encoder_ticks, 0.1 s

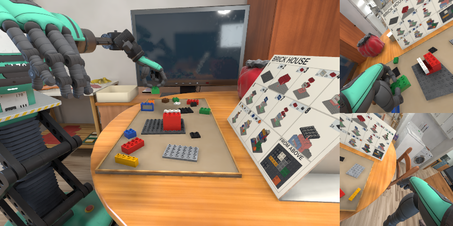R joints 99 50 -70 122 -117 93 -112, 498 -117 240, 0 0 -100, 100 -1 0, 96, tips 15 -12 123, 21 106 124, 4 107 126, -13 107 122, -28 104 102. L joints 67 93 -58 142 52 -83 85, 418 329 140, 1 0 -100, -84 -54 -1, 8, tips 18 -30 107, 18 -62 108, 7 -44 63, -10 -43 56, -22 -41 51. Torso joints 188. Base. Camera 778 -288 287, -40 85 -34, 91 42 -3
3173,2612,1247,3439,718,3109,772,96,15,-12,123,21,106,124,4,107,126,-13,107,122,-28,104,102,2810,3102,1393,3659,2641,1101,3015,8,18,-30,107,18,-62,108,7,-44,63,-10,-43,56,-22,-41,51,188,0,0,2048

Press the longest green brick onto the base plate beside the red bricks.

3176,2612,1250,3439,722,3112,772,96,15,-12,123,21,106,124,4,107,126,-13,107,122,-28,104,102,2868,2937,1357,3620,2613,862,3190,0,18,-33,105,19,-58,106,7,-45,62,-10,-43,56,-22,-41,51,186,0,0,2048
